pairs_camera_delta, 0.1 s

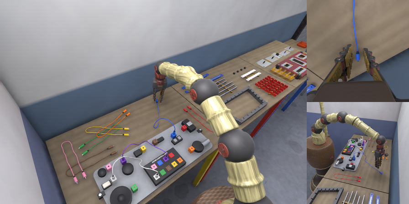R 31 -25 1254, -6 66 75, -100 -2 -7, 28. Base. Camera 1755, 6 -71 -70

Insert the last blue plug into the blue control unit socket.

position x=+0 y=+0 z=+3 rotation rx=+0.1 ry=+0.0 rz=+0.1 | base forward=+0 left=+0 turn_left=+0.0
